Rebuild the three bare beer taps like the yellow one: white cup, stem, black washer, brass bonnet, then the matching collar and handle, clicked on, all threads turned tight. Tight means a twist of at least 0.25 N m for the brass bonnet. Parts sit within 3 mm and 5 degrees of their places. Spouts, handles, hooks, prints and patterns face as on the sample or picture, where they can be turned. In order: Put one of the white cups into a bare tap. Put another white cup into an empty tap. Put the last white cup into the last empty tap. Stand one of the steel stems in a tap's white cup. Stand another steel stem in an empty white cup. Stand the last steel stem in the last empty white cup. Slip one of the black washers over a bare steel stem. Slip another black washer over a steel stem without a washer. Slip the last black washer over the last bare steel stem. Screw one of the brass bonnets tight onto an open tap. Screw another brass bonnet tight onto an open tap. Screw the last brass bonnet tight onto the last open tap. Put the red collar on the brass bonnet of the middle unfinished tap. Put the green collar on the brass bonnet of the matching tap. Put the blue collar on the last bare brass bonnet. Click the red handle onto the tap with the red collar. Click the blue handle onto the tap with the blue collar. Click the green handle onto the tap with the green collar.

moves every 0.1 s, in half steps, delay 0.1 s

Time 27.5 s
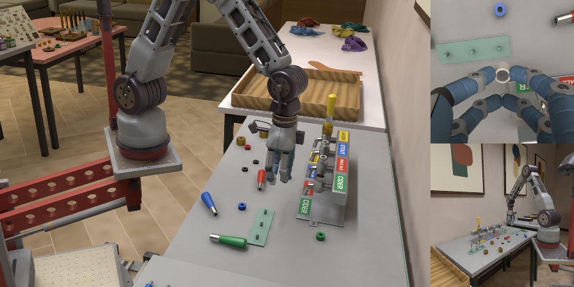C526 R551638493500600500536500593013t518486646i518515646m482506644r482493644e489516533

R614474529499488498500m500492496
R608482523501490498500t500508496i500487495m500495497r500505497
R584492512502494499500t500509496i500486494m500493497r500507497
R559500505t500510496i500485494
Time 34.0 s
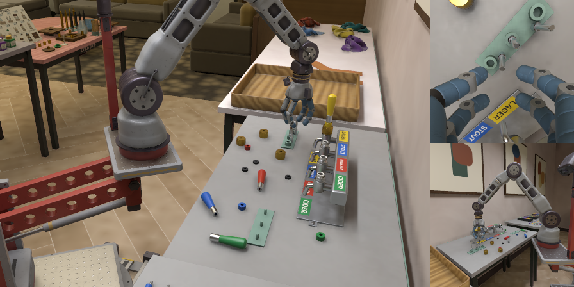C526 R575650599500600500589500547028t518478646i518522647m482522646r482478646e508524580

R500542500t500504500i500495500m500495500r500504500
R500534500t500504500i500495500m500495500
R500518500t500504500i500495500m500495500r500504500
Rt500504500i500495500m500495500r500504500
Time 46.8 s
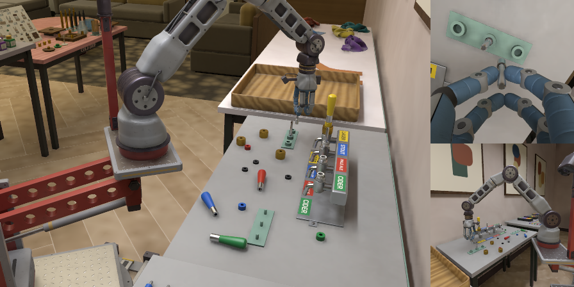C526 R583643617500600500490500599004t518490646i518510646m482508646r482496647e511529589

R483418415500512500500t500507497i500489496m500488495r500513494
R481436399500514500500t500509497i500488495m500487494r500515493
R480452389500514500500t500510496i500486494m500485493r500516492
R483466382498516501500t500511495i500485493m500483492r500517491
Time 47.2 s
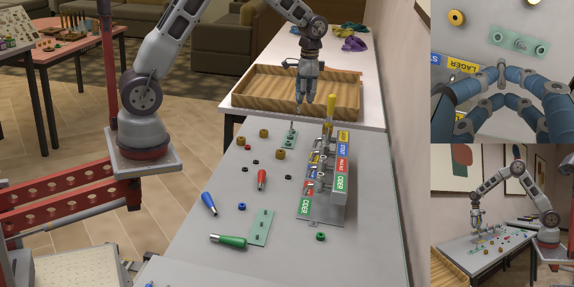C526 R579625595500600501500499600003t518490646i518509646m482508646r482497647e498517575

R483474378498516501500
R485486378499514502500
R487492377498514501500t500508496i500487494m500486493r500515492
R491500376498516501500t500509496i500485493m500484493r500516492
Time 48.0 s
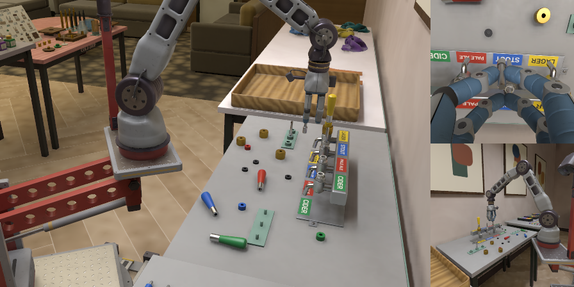C526 R576623544500600501522499597003t518490646i518509646m482508646r482497647e493513556

R532518396498510501500t500509496i500487494m500486493r500515492
R538516427498506501500t500510495i500486493m500484492r500516491
R538512458i500485493r500517491
R526504481499502498500t500509496i500487494m500486493r500515492
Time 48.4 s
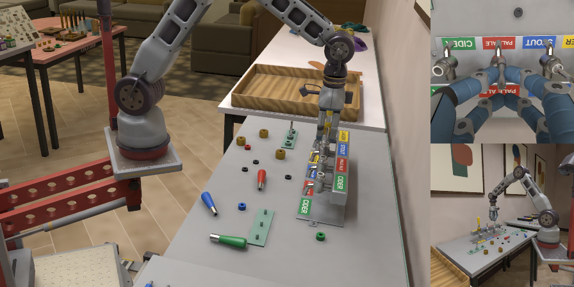C526 R583626525499600500528500596003t518490646i518509646m482508646r482497647e501519547

Rt500505498i500492497m500491496r500510495
Rt500504498i500494497m500493497r500508496
hold
hold
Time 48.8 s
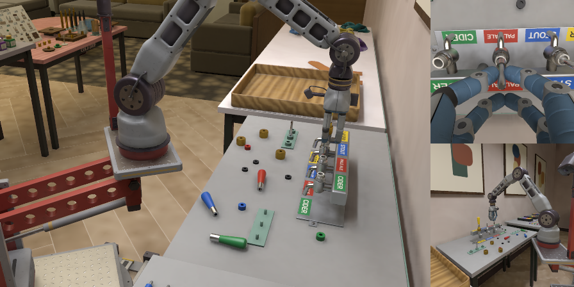C526 R585627523500600500529500596004t518490646i518510646m482508646r482497647e503521545

Ri500494498
R502504499
R501510498501500498500
R501514498
R502514499
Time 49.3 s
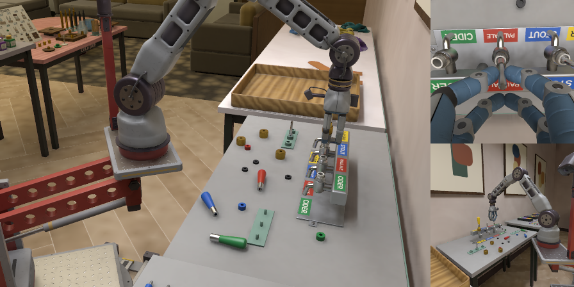C526 R585628523501600501529499596004t518490646i518510646m482508646r482497647e504521545

R500520500
R500528500
R500528500
R500520500
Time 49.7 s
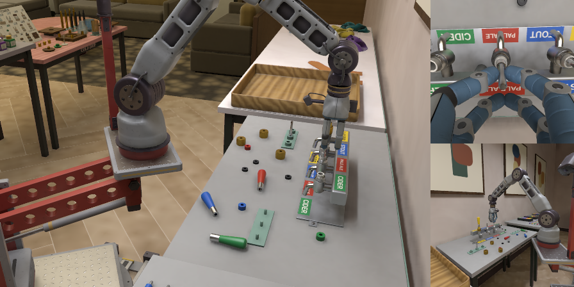C526 R585633523501600501529499596004t518490646i518510646m482508646r482497647e506523544

R500510500
hold
hold
Rt500503499i500495498m500494498r500506497
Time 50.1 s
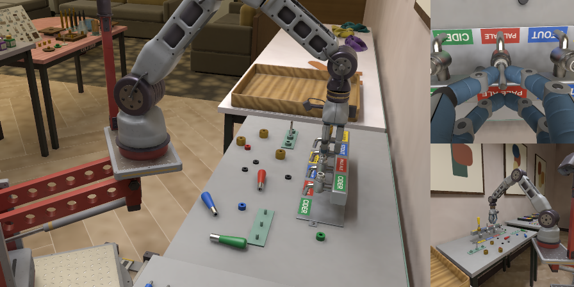C526 R585635523501600501529499596004t518490646i518510646m482508646r482497647e506523544

Rt500501499i500498499m500498499r500502499
Rt500499500i500501500m500501500r500499500
hold
Rt500499500i500501500m500501500r500499500
Rt500499500i500501500m500501500
Rt500497500i500503500m500503500r500497500
Rt500493500i500507500m500507500r500492500
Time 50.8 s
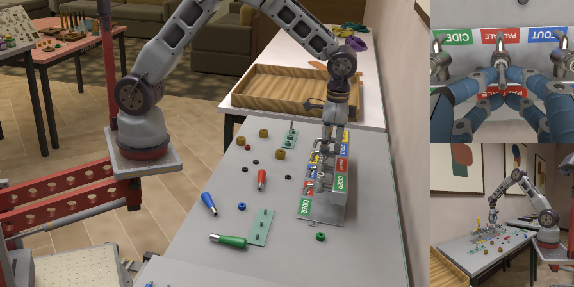C526 R585635523501600501529499596008t518488646i518512647m482510647r482495647e506523544

Rt500490501i500510500m500510500r500485500
Rt500488501i500511500m500512500r500483500
Rm500510500r500486500
Rt500496500
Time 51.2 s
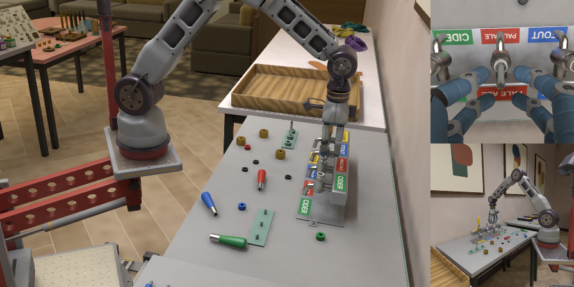C526 R585635523501600501529499596029t518477647i518522647m482521647r482480647e506523544

hold
Rt500501500
R498496501
R487476506
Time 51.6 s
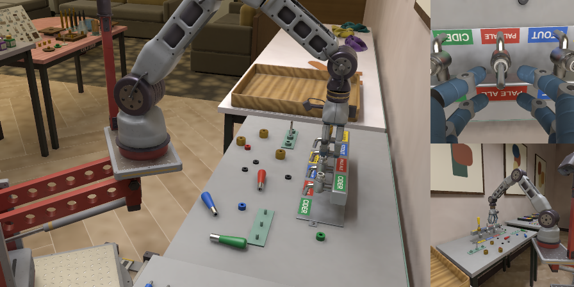C526 R585635523501600501529499596034t518475647i518525647m482525647r482475647e506523544

R473448516
R461422533
R455410554
R456418582
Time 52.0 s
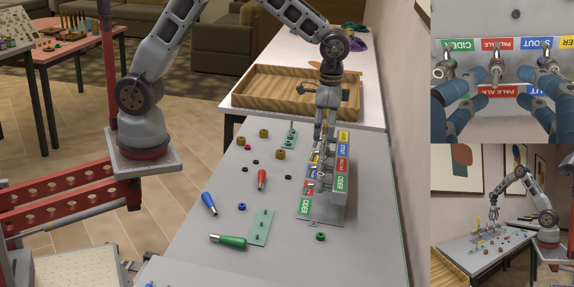C526 R577620530502600501529499596034t518475647i518525647m482525647r482475647e494515550

R463436608
R475464623
R488490630501500502500
R497516633
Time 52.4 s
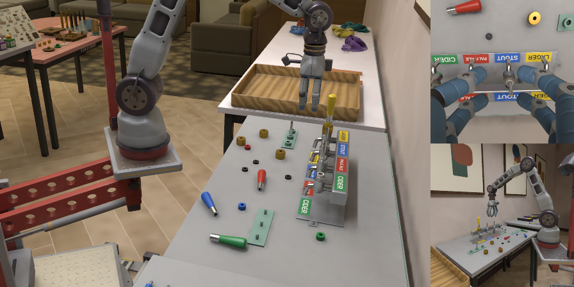C526 R571611556501600500529500596034t518475647i518525647m482525647r482475647e484509560

R505530631
R510544628
R513554623
R517562618
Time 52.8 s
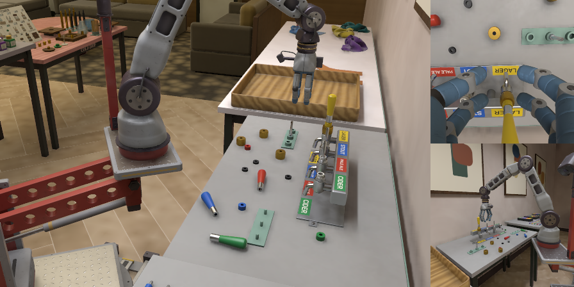C526 R573620584501600500529500596034t518475647i518525647m482525647r482475647e490512570

R520570613501500502500
R519580601
R517586586
R512578559
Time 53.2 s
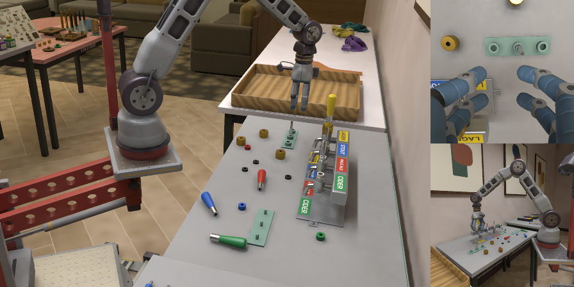C526 R577637606500600499529501596034t518475647i518525647m482525647r482475647e503521581

R507562533
R503532512
hold
hold
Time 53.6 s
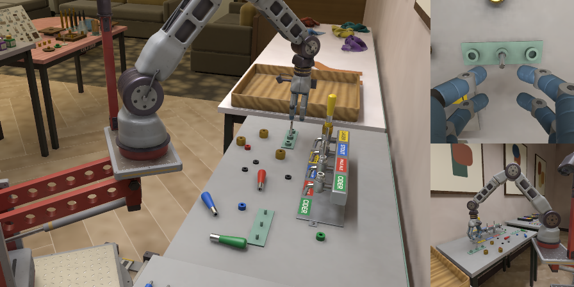C526 R578645610500600500529500596034t518475647i518525647m482525647r482475647e507525585

R500500500
R500504500t500502500i500498500m500498500r500503500
R498516501t500506500i500495500m500495500r500506500
R498530499
R500542500t500506500i500495500m500495500r500506500
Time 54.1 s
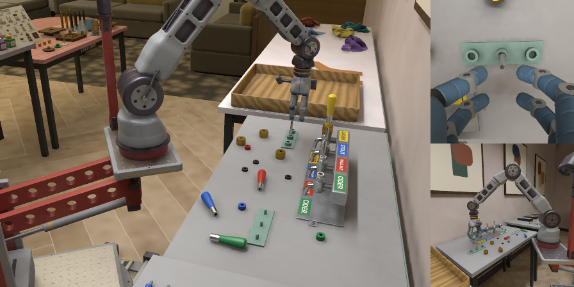C526 R577647610500600500529500596028t518479647i518522647m482523647r482478647e508526585

R500544500t500506500i500495500m500495500r500506500
R500540500t500506500i500495500m500495500r500506500
R500534500t500506500i500495500m500495500r500506500
R500520500t500506500i500495500m500495500r500506500
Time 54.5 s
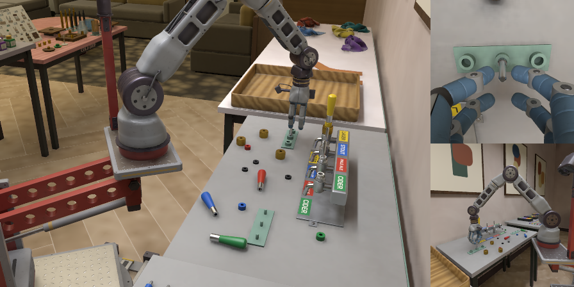C526 R577656610500600500529500596017t518485647i518518647m482518647r482484647e512529586

Rt500505500i500495500m500495500r500506500
Rt500506500i500495500m500495500r500506500
Rt500506500i500495500m500494500r500506500
Rt500500499i500499500m500494500r500506500
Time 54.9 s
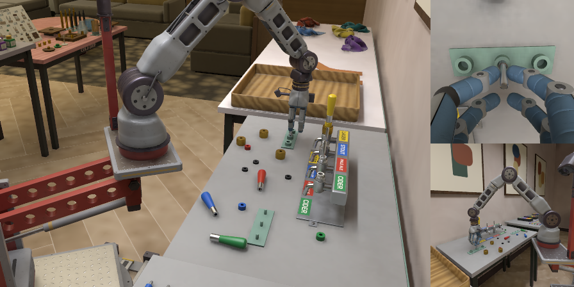C526 R577658610500600500529500596005t518491647i518513647m482512647r482491647e513530587

Rm500494500
Rt500504498i500496498m500498499r500503498
Rt500510497i500490496m500493496r500508495
Rt500514495i500484493m500487493r500514492
